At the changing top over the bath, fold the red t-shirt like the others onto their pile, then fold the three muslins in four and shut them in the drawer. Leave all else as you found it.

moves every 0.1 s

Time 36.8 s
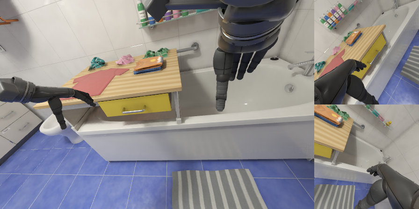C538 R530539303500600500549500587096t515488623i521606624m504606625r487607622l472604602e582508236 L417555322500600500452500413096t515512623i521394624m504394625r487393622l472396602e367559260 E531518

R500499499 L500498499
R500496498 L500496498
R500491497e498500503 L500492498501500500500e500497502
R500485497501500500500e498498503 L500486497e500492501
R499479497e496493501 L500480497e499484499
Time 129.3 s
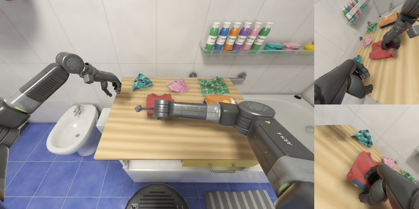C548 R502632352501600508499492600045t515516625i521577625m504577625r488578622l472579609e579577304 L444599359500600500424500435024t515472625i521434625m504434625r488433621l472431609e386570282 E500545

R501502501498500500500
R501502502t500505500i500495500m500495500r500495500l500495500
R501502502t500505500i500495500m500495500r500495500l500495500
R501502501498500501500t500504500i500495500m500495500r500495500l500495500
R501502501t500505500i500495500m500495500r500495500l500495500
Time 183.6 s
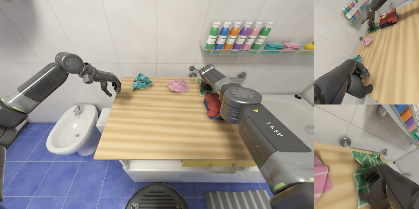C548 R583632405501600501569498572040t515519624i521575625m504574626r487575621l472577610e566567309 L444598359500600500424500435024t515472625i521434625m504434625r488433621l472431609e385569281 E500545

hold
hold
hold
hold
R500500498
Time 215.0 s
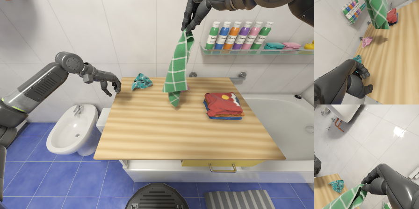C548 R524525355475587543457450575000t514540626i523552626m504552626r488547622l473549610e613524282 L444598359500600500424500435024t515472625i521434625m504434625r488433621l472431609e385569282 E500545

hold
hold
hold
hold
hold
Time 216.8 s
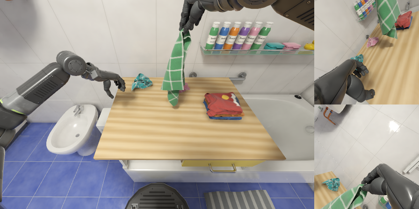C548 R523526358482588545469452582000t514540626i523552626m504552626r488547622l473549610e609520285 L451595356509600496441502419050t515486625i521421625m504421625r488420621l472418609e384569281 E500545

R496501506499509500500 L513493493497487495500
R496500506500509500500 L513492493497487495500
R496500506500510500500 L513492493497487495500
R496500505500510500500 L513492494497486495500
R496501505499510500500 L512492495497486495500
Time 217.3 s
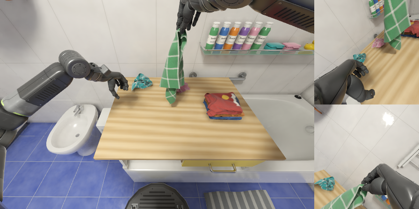C548 R521527362489588547482452586000t514540626i523552626m504552626r488547622l473549610e602517288 L457592353518598494460501408050t515486625i521421625m504421625r488420621l472418609e385569281 E500545

R496501506499510499500 L512492496497486495500
R496501506499510499500 L512492497498487494500
R497501506500510500500 L512492498500487493500
R497501505500510500500 L511493498501488493500
R496501504499510500500 L511493497502488492500
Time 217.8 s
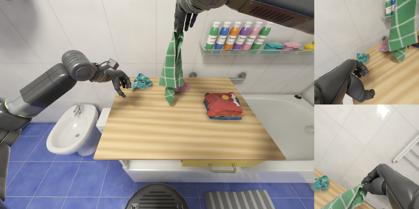C548 R519528365499589546498454589000t514540626i523552626m504552627r488547622l473549610e594513292 L464588352531595498485503401050t515486625i521421625m504421625r488420621l472418609e386570283 E500545

R496500504499509499500 L511493497502488492500
R496501505499509499500 L511493497502487492500
R496501505500510500500e481492504 L511493498502488492500
R496501505499510501500 L511493498502488492500e503503502
R496500505499510501500 L511493498502488492500
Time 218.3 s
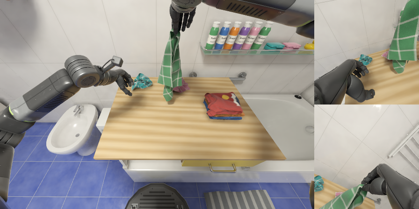C548 R517529368506590544513456589000t514540626i523552626m503552627r488547622l473549610e584510295 L470585352544589510507507401050t515486625i521421625m504421625r488420621l472418609e387572283 E500545

R496501505499510500500 L511493497503488492500
R496502505499510500500 L511494497503487492500
R496501504499509500500 L511494497502487492500
R496501504499509501500 L511494498502488493500
R497501504499510501500 L511493498502488493500
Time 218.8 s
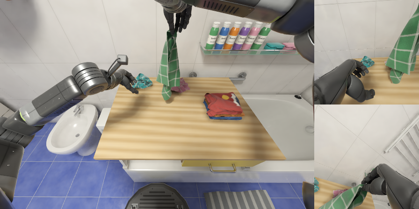C548 R515530371513591540529458586000t514540626i523552626m503552627r488547622l473549610e574509297 L475582352552582524530509405050t515486625i521421625m504421625r488420621l472418609e391576285 E500545

R497501505499510501500 L511493497502488492500
R496501505499510500500 L511494497502488492500
R496501504499509500500 L511494497502488492500
R496501504499509500500 L510494498503487492500
R497501504499510501500 L511494498503487492500e516506509
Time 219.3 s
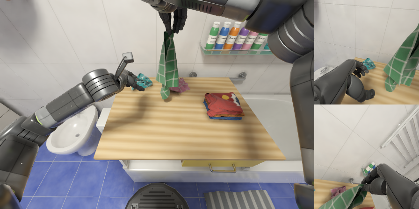C548 R512532374519592535543460581000t514540626i523552626m503552627r488547622l473549610e563509299 L480579351556572540552506415050t515486625i521421625m504421625r488420621l472418609e398580289 E500545

R497501504499510501500 L511495497502488493500
R497500503499509501500 L509494498502489493500
R497501503499507500500 L508495498502490494500
R497501502500507500500 L508496498501491495500
R498500501500506500500 L507496497501493495500
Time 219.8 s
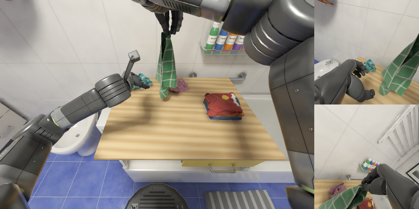C548 R510533376523592531555462574000t514540626i523552626m503552627r488547622l473549610e553511300 L484576351556565552567502426050t515486625i521421625m504421625r488420621l472418609e406583293 E500545

R499499501500505500500 L506497498501494496500
R500499501500503500500 L504497499501495497500
R499500500500502500500 L503498499
L502499499500498499500
L502499499
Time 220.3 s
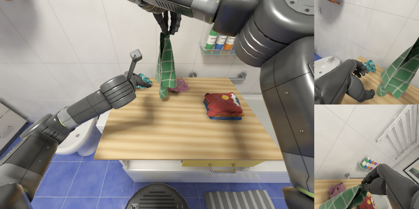C548 R510533377524592529558462572000t514540626i523552626m503552627r488547622l473549610e549511301 L486576351555562556571500430050t515486625i521421625m504421625r488420621l472418609e410585295 E500545

hold
hold
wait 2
Lt500493500i500505500m500506500r500505500l500506500
L502499498501499500500t500488500i500511500m500511500r500511500l500511500
L504499498501498500500t500495500i500505500m500505500r500506500l500505500
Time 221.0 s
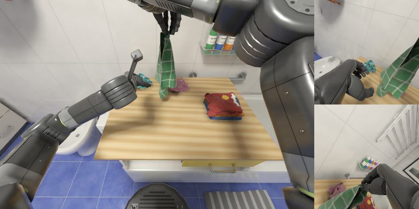C548 R510533377524592529558462572000t514540626i523552626m503552627r488547622l473549610e549511301 L486576351555561557572500431036t515478625i521427625m504428625r488427621l472426609e411585295 E500545

L505499498501497500500t501488498i500505499m500502499r500506500l500505500
L506499499501496499500t500499500i500501500m500502500r500501500
L508500500502496499500t500495499i500503500m500502500r500504500l500504500
L509501500502495499500t501483495i499510498m500507499
L509501500502494499500t499500500i500501500m500502500r500502500
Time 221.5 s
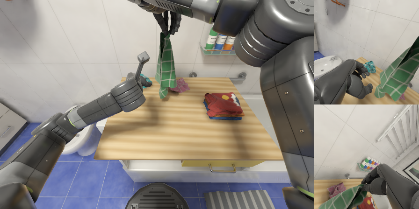C548 R510533377524592529558462572000t514540626i523552626m503552627r488547622l473549610e549511301 L489576352551559562577500436018t516466622i521435624m504432625r488432621l472430609e416586297 E500545

L509501500502494499500t500499500i500501500e514500506
L509502501502494499500t501491497i500505499m500504499e514499506
L509503501502494499500t500505501i500500501m500500501
L509502502502494499500
L509503502502494499500m500498501
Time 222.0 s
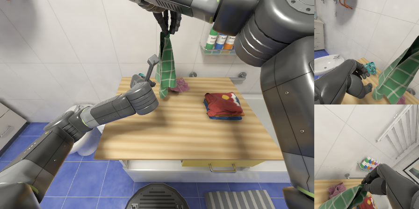C548 R510533377524592529558462572000t514540626i523552626m503552627r488547622l473549610e549511300 L493577353545556569583501445023t515471624i521434625m504433626r488432621l472430609e423586299 E500545

L509503502502494499500
L508504503502493499500
L508503503502493499500
L508504503502494499500
L508505504502494499500
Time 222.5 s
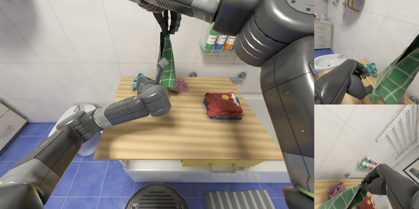C548 R510533377524592529558462572000t514540626i523552626m503552627r488547622l473549610e549511300 L497580355538553576589501455026t515473624i521433626m504433625r488432621l472430609e431588301 E500545

L508505504502494499500
L508504504502494499500
L507504505502495499500
L507505506501496499500
L507506508e507499501
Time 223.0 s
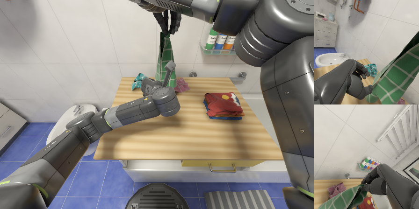C548 R510533377524592529558462572000t514540626i523552626m503552627r488547622l473549610e549511300 L500583359532550580593500463026t515473624i521433626m504433625r488432621l472430609e437589301 E500545

L507507511e505499501
L506507513e503499501
L505508513
L504506511
L503505508
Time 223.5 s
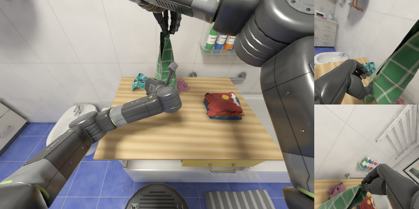C548 R510533377524592529558462572000t514540626i523552626m503552627r488547622l473549610e549511300 L503587365532550580593500463026t515473624i521433626m504433625r488432621l472430609e440589301 E500545

L502503505
L501501503
L501500501
hold
L500499499
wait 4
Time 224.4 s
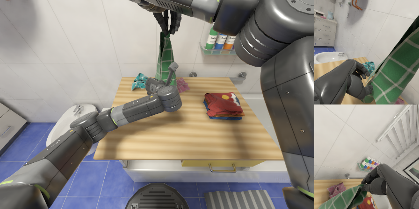C548 R510533376524592529558462572000t514540626i523552626m503552627r488547622l473549610e549511300 L503588367532550580593500463026t515473624i521433626m504433625r488432621l472430609e440589301 E500545

L499499499
hold
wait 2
Lt500496501i500506500m500505500r500505500l500505500
hold
Lt500495500i500506500m500506500l500505500
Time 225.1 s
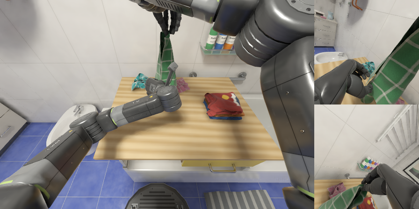C548 R510533376524592529558462572000t514540626i523552626m503552627r488547622l473549610e549511300 L503588367532550580593500463022t515472625i521436626m504435626r488434621l472432609e440589301 E500545

Lt500494500i500506500m500506500r500505500l501506500
Lt500494500i500506500m500506500r500505500l501506500
Lt500495500i500506500m500506500l500506500
Lt500494500i500507500m500506500r500505500l500505500
Lt500494500i500506500m500506500r500505500l500505500
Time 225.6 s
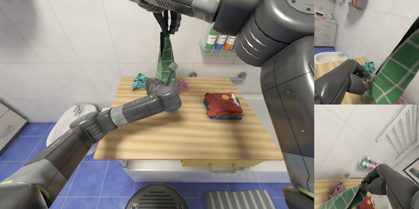C548 R510533376524592529558462572000t514540626i523552626m503552627r488547622l473549610e549511300 L503588367532550580593500463004t515464625i521445626m504445626r488442621l472442609e440589301 E500545

Lt500494500i500507499m500506500r500505500l500506500
Lt500493499i500506498m500506499r500505500l500506500
Lt500492499m500506499r500505500l500506500
Lt500495498m500502498r500506500
Lt501490497i499507498m500503498r500505500
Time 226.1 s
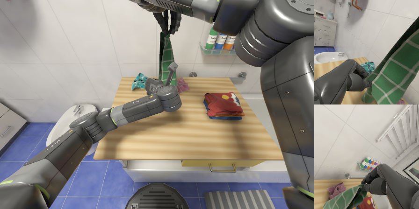C548 R510533376524592529558462572000t514540626i523552626m503552627r488547622l473549610e549511300 L503588367532550580593500463000t515461626i522448626m504450627r487450622l472450610e440589301 E500545

Lt501487496i499509497m500504498
Lt501487496
hold
Lm501504498
hold
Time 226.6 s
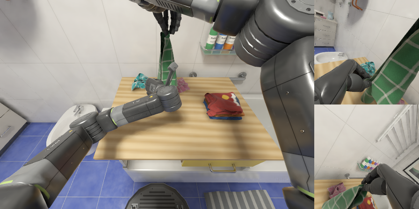C548 R510533376524592529558462572000t514540626i523552626m503552627r488547622l473549610e549511300 L503588367532550580593500463000t515461626i522449626m503451626r487453622l472451609e440589301 E500545

hold
hold
hold
hold
hold
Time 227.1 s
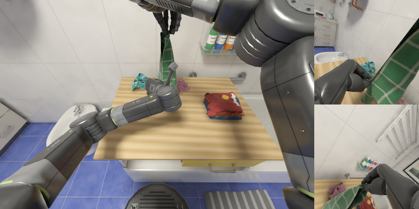C548 R510533376524592529558462572000t514540626i523552626m503552627r488547622l473549610e549511300 L503588367532550580593500463000t515460625i522449626m504453625r487453622l472451609e440589301 E500545

hold
hold
hold
hold
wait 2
L499498497
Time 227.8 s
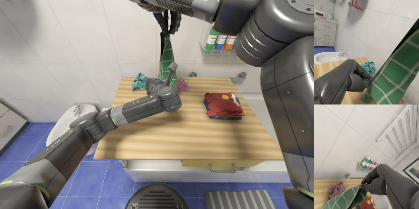C548 R510533376524592529558462572000t514540626i523552626m503552627r488547622l473549610e549511300 L503588367532550580593500463000t515460625i522449626m504453625r487453622l472451609e440589301 E500545

L497497495500501500500
L494497493500503500500
L492496491499504501500
L491496490499504501500
L491496490499503500500
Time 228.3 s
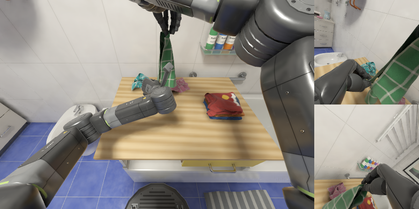C548 R510533376524592529558462572000t514540626i523552626m503552627r488547622l473549610e549511300 L499587363536551578591501458000t515460625i522449626m504453625r487453622l472451609e435590300 E500545

L492496490499503500500
L493496491499503500500
L494496492499503501500e489497499
L496497494e491497500
L498498497500501500500
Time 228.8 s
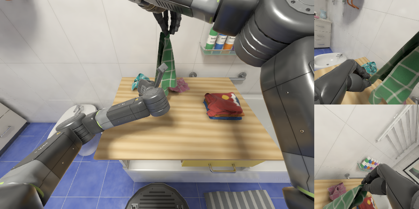C548 R510533377524592529558462572000t514540626i523552626m503552627r488547622l473549610e549511301 L496585360539553576589500454000t515460625i522449626m504453625r487453622l472451609e430590299 E500545

R501499499
hold
hold
hold
hold
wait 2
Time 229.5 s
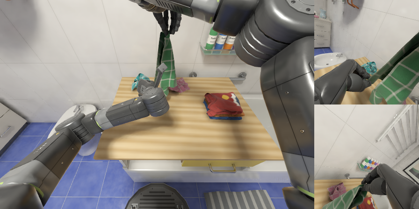C548 R510533377524592529558462572000t514540626i523552626m503552627r488547622l473549610e549511300 L496585360539553576589500454000t515460625i522449626m504453625r487453622l472451609e429590299 E500545

L500498499
R501499498 L500498499500501501500
L499498499
R502500497499499501500 L499497499499502501500
R502500497499498501500 L498496499499502501500
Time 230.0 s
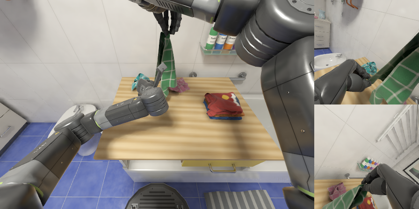C548 R510533376524593529558462572000t514540626i523552626m503552627r488547622l473549610e549511301 L496585360540554575588501453000t515460625i522449626m504453625r487453622l472451609e429589299 E500545

R503501497500497500500 L497496499499502502500
R503501496500497500500 L497496499499503503500
R504501496500497500500 L496495499498504503500
R504501495500496500500e513497498 L496495499498505504500
R505502495500495500500 L495494499498505504500
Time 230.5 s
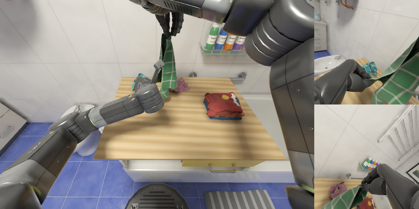C548 R511534375522593530554463576000t514540626i523552626m503552627r488547622l473549610e555511300 L494583359541558571585504447000t515460625i522449626m504453625r487453622l472451609e425587299 E500545

R505502494500495501500 L495493499498505504500
R506503494499495501500 L494492498498506505500
R506503494499494500500 L494493498497506505500
R506504493500494500500 L493493499497506506500
R505503493500494500500 L494492499497507505500
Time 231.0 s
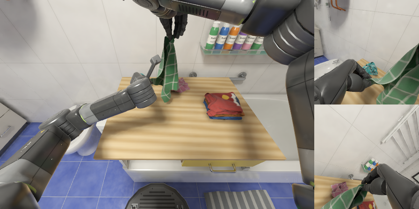C548 R514536373519593532546463581000t514540626i523552626m503552627r488547622l473549610e563510300 L491581359543564564579508439000t515460625i522449626m504453625r487453622l472451609e420584300 E500545

R506504493500494500500 L494491499497507505500
R505503493499493500500 L494492498497507505500e488488500
R506504493499493501500 L494492498497507506500
R505503493500494501500 L494492499497507506500
R505503493500494500500 L494492498497506506500
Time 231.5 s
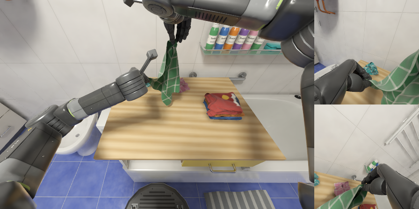C548 R516539370514593533537464586000t514540626i523552626m503552627r488547622l473549610e572512299 L488578359543572554569512429000t514460625i522449626m504453625r487453622l472451609e414578300 E500545

R505503493500494500500 L494492498497506505500
R506503493499494500500 L494492498497507505500
R505503493499494500500 L495492498497507505500
R505503493500494501500 L495492498498507506500
R505504493500494501500 L495492498498507506500
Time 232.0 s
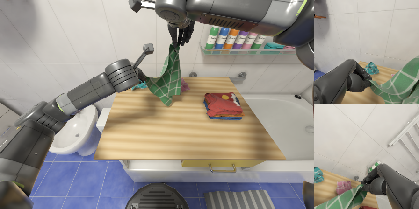C548 R519541367510593534527464589000t514540626i523552626m503552627r488547622l473549610e580513298 L485574358542579545559514421000t514460625i522449626m504453625r487453622l472451609e410574299 E500545

R505503493500493500500 L495493498497506505500
R504503493500493500500e513501495 L496492498497506505500
R504503493500494500500 L496492498498507506500
R504504493499495500500 L495492498499507506500
R505503493499495500500 L495492498501506506500
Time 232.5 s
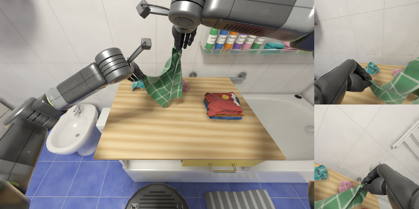C548 R520543364507594535517465592000t514540626i523552626m503552627r488547622l473549610e587514296 L482571357539584537548516414000t514460625i522449626m504453625r487453622l472451609e407570299 E500545

R504504493500495500500 L496493497501506506500
R504503493500495500500 L497494497501506506500
L498495497501504504500e494493498
L499497498
hold
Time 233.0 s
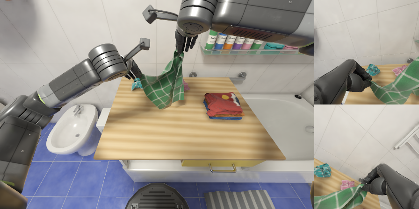C548 R522545362504594535512465593000t514540626i523552626m503552627r488547622l473549610e591516295 L480569356535587536540521411000t514460625i522449626m504453625r487453622l472451609e404567298 E500545

R500500499
hold
hold
R502501496500498500500 L499496498501503502500
R503502493500496500500 L497494497501506505500
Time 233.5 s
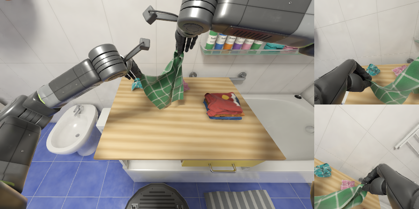C548 R522545361504594534511465593000t514540626i523552626m503552627r488547622l473549610e592516295 L480569356535587536538522410000t514460625i522449626m504453625r487453622l472451609e404567298 E500545

R504503492500495500500 L496492496501507506500
R504503493500495501500 L496492496501506506500
R504504493500495500500 L496492496502506506500
R504503493500495500500 L496493496502507506500
R504503493500495500500 L496493495501507506500
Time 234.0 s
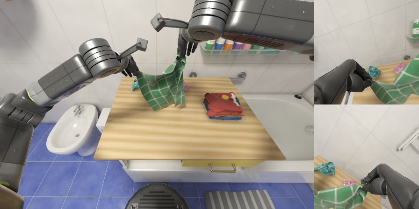C548 R524547358501594535503465594000t514540626i523552626m503552627r488547622l473549610e598519292 L478566355529589534525527407000t514459625i522449626m504453625r487453622l472451609e400563297 E500545

R503504493500495500500 L497493495501507506500
R503504492500495500500 L497492495501507506500
R504504492500495500500 L497493495501506506500
R504504492500495500500 L497493495502506506500
R503504493499495500500 L497493495502507506500
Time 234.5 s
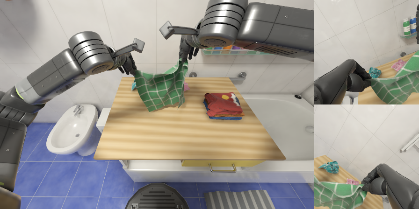C548 R525550355498594535495465594000t514540626i523552626m503552627r488547622l473549610e603522290 L476563353524591533512531406000t514459625i522449626m504453625r487453622l472451609e398560295 E500545

R503503493499495500500 L497492495501507506500
R503503492500495500500 L497492494501507506500
R503504492500495500500 L497493494501506506500
R503504492500495500500 L497493494501506506500
R503504493500495500500 L497493494501507506500
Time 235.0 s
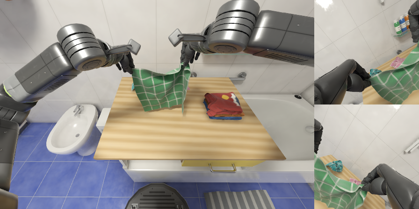C548 R527552352495594534486466593000t514540626i523552626m503552627r488547622l473549610e608524287 L474560350517593532496533406000t514459625i522449626m504453625r487453622l472451609e395557294 E500545

R503503493500496500500 L498494495502506506500
R502503493500496500500 L498494495502506505500
R502502494500496500500 L498494495501505505500
R502502495500496500500 L498494495500505504500
R502502495499497500500 L499495496501504504500
